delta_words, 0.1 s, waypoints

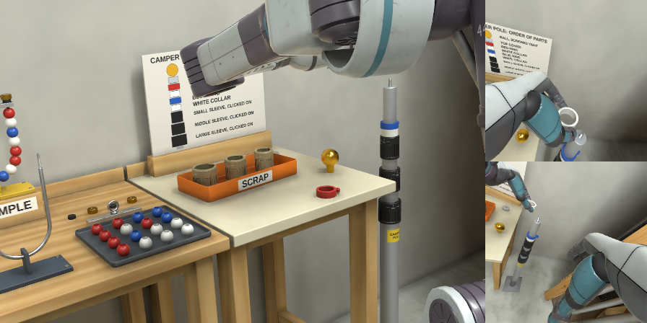R 626 202 1492, 0 100 0, -18 0 98, 119, tips 21 -14 152, 30 130 154, 6 130 155. L 346 251 1686, 47 71 53, 76 -1 -66, 25, tips 22 -27 153, 22 -88 155, 9 -55 79. Camera 1367, -2 29 96, 100 7 0

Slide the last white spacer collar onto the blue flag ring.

R up 1 away 1 tipaway 0t500500500i500500500 L right 41 down 12 away 20 ccw 2 close 15t501484497i502516497m500500500
